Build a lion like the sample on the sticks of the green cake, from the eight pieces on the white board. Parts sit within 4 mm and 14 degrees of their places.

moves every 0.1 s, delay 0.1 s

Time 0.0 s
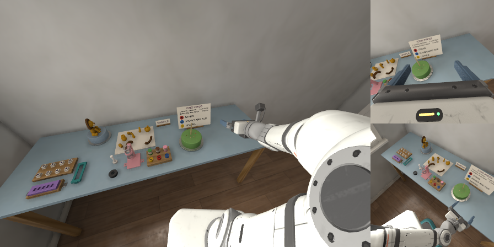C541 R559598368482545587598510516110e533518250

hold
B500500503
B500500509
B500500520
B500500534
R499500500 B500500547
B500500558
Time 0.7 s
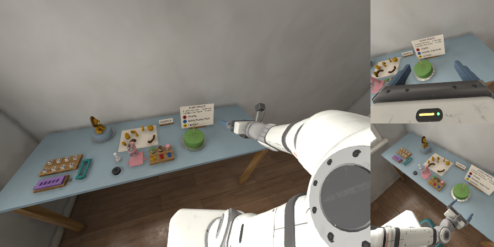C541 R559598368482546587598510515110e533518250

R499500500 B501500569
B501500580
B500500590
R499500500 B500500598
B500501604
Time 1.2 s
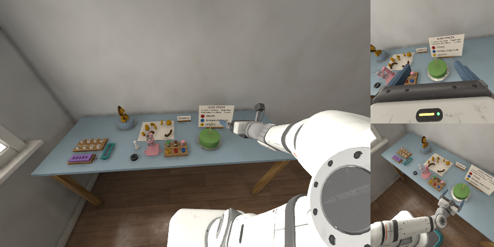C541 R558598368482546587598510515110e532518250

R498500501500499500500 B501501610
B500499614
B501500617
B503503613
B500498606
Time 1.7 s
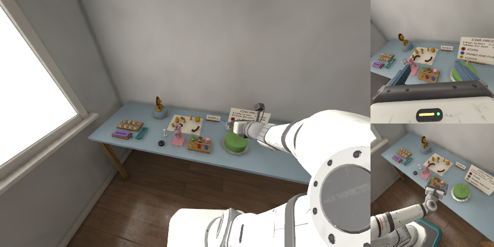C541 R558598367481546587598510516110e534517249

B498496603
B501501596
B499499591
R501500500 B497495582
B499500572
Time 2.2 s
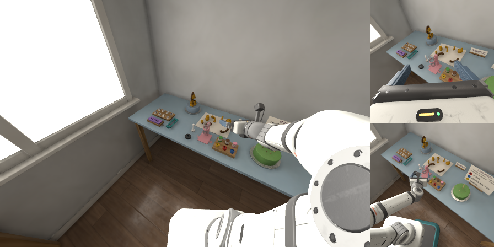C541 R558598368481545587598510516110e531518251

B500501564
B500497554
B501498548
R501500500 B502499538
B501498526
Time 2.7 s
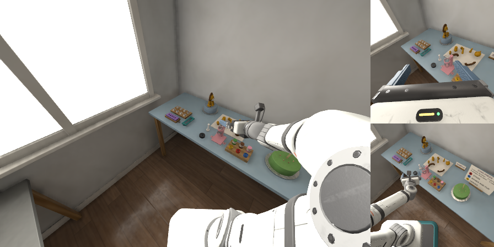C541 R558598367481546587598510516110e534518249

R503500498500501500500 B502498514
R503500499 B508498501
B516498487
B525498472
B532498459
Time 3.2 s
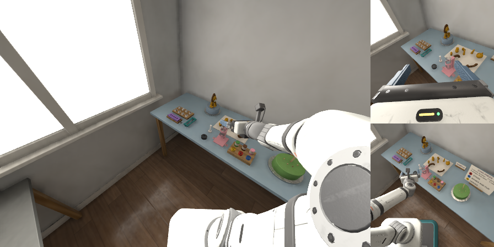C541 R559598368482546587598510515110e533518250

R500500500 B539497447
B545497437
B549498432
B551498428
B551497423
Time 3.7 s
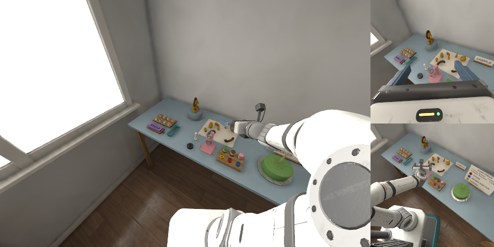C541 R559598368482546587598510516110e533518251

R502500501 B548497421
B543497423
B540494434
B535492450
B525494464
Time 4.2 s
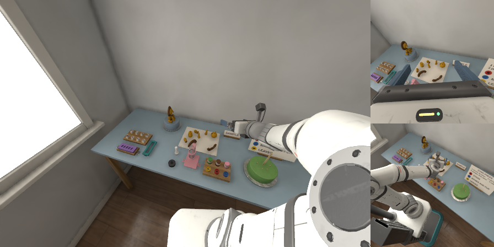C541 R559598367482546587598510515110e533518247

B516493480
R498499497 B508490500
hold
hold
hold
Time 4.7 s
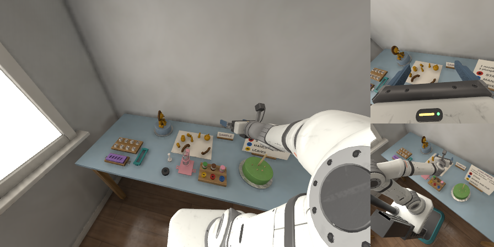C541 R559598368482546587598510516110e533518250

hold
hold
hold
R498503503500500500460 B500500500
R495508508500499500460
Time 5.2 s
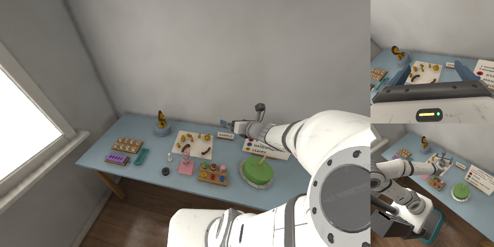C541 R558599368482546587598510515110e533518251

R489515515498498500460
R484521519497496499460
R480527525495492498460
R477533530492488497461
R476535531491487496500
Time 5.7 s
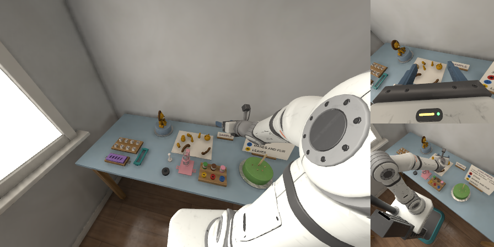C541 R549612380473553580596508526066e542517268

R476534529492486495500
R475534529492486495500
R476535530492486495500
R477535530492486494500
R477534529492487494500
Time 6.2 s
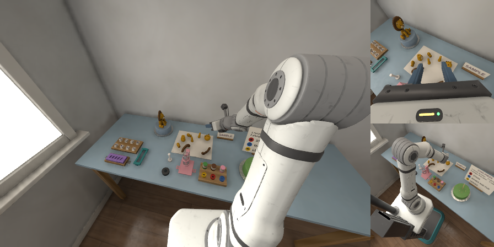C541 R536631396461568562587505550045e546523297

R477533528493487493500
R477533529493486493500
R477534529493486493500
R478534530494487493500
R478533529495487492500
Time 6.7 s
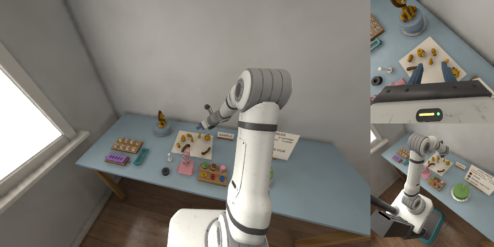C541 R524648411457580543573503568045e544534317

R479532528495487492500
R481529526497490494500
R484524523499494497500
R489516515499498499500
R493509509500499499500
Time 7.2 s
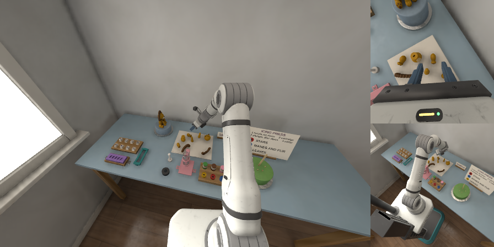C541 R513664425460587530560501580045e538552338

R497503504
hold
hold
hold
R500500500
R500503501
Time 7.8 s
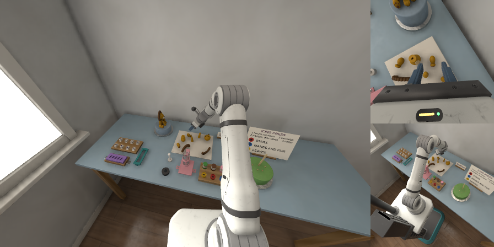C541 R512665426460587530560500580045e537553339

R498507502
R496515503
R493524504
R491531506500500500489
R490533507
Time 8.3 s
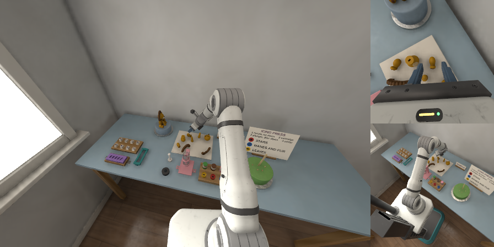C541 R509675428460587530560500580045e536560344

R491531506
R493528505500499501500
R495522504
R496515503500500500500
R498508501
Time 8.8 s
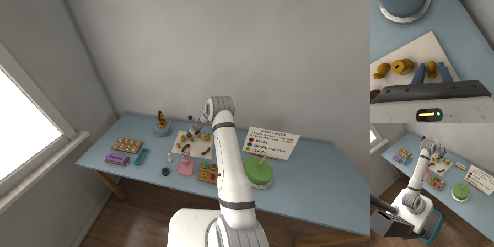C541 R506689431459587529559500581034e533570350

R499503500
hold
hold
R500499500500500500486
hold
hold
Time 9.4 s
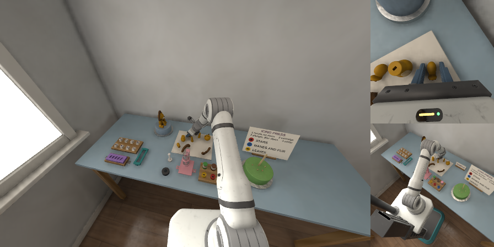C541 R506690431460587529559500581034e533571351

hold
hold
hold
hold
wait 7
R500494499
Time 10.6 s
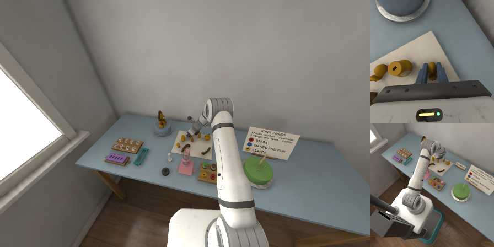C541 R506690431460587529559500581021e533571351

R501487499
R504477496
R508470492500501500500
R519472482500502500500
R529479472500503500500
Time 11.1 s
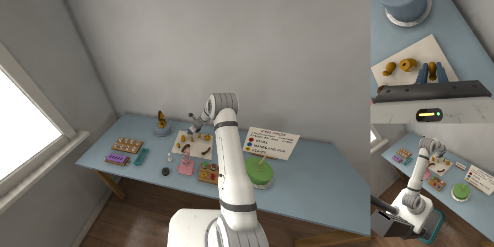C541 R510678427460587530560500580021e536560345

R535486467500505500500
R538490465500506500500
R539492464500507500500
R539492464499507500500
R539492464499508500500
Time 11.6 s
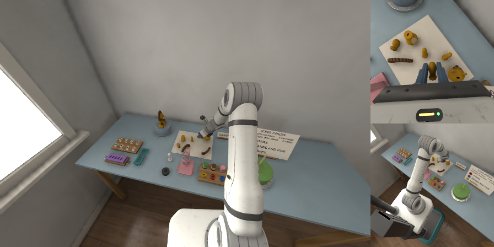C541 R531672409464586535569500572021e546546333

R539492464500508500500
R539492463500508500500
R539492464500508500500
R539492464499508499500
R538492464499507499500
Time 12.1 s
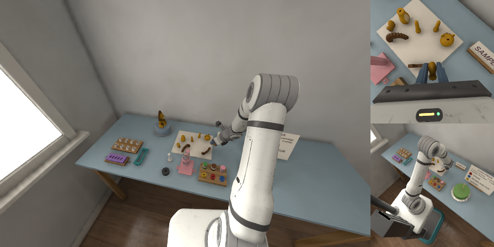C541 R552668389470586540580500561021e557537320

R538492464500507500500
R539492464500508500500
R540492464499508500500
R539492464499508500500
R539492464500508500500
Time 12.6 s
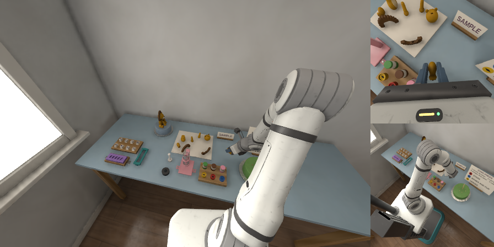C541 R572664371475586544587500550021e564532309

R539492465500508499500
R539492464499508499500
R539492464499508500500
R539492464500508500500
R540493465500507500500
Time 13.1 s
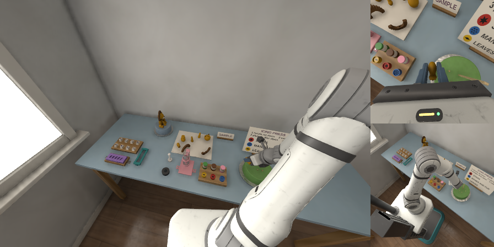C541 R594659351482586547593500536021e571527294

R540495468499507500500
R541498473499507499500
R539505485500505499500
R535512497500503500500
R529518509499502500500
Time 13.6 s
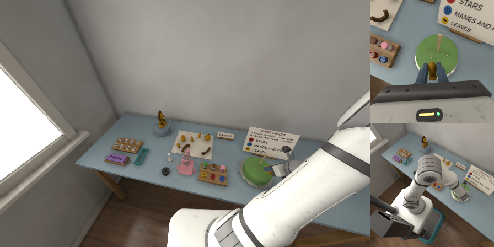C541 R617660338487586549597500525021e582529286

R522520516
R514516516
R508510511
R503504505
hold
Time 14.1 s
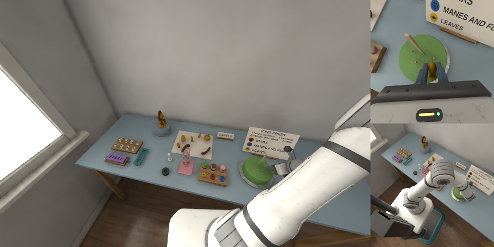C541 R624667345488587548597500524021e590536292

hold
hold
R500501504
R499503508500499500500
R499505513500498500500
R499506516500497500500
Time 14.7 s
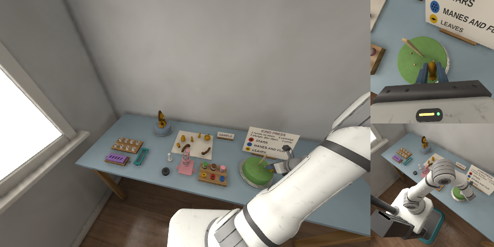C541 R624668347488587548597500525021e590537293

R499506513
R499506508
R500507503
R501507501
R501506500
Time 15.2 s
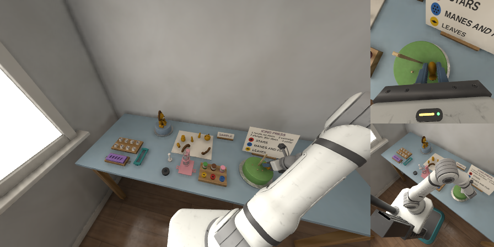C541 R623672352486587548596500527021e593540298

R500505500
R500505500
R500504500
hold
hold
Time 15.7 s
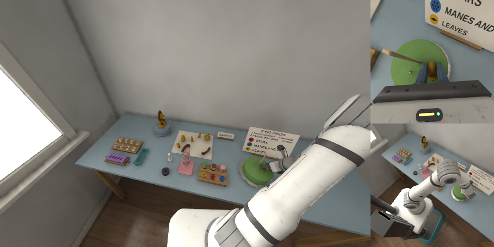C541 R623674352487587548596500527022e594542299

R500500500500500500509
hold
hold
hold
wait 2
R501495497
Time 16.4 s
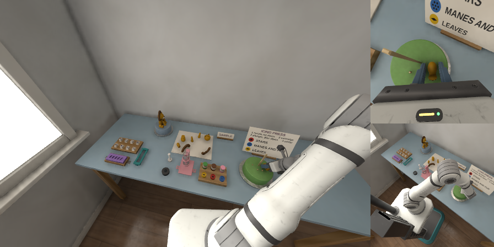C541 R623674352487587548596500527031e594542299

R502488494
R503478488
R503470483501501499508
R500463481502503497500
R497459482502504496500
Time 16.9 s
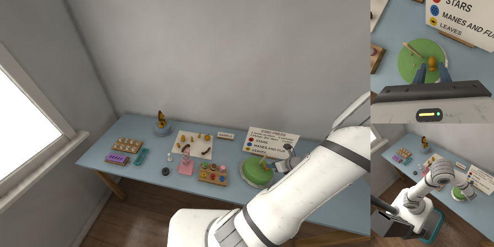C541 R624661345490586550597497525032e586533290

R490463487502504496500
R484470492501504497500
R476478499
R468486505
R461494512499499502500
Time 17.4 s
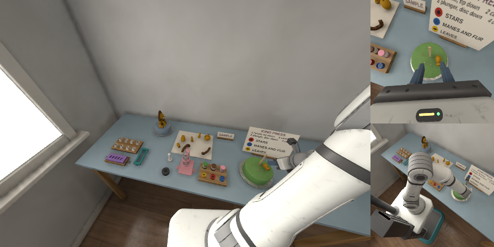C541 R616647342496586552598492520039e571524281

R458500516498498503500
R455506519497496504500
R453510521496495504500
R452512523496495504500
R452512523496495503500
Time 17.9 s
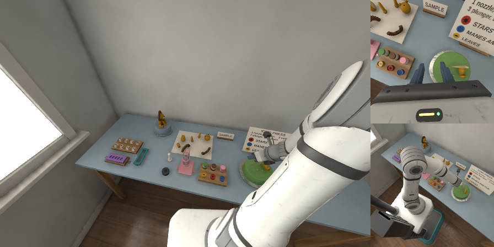C541 R592649351489588546597499525039e561522284

R453511522496495503500
R453511522496495503500
R453511523497495502500
R453511523497494501500
R453511522497495501500
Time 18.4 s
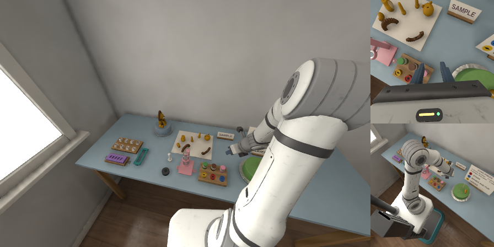C541 R565655364481590538594505534039e556523295

R454511523498496501500
R454511523498496501500
R454511523498496501500
R454511524499497500500
R454511524500497500500
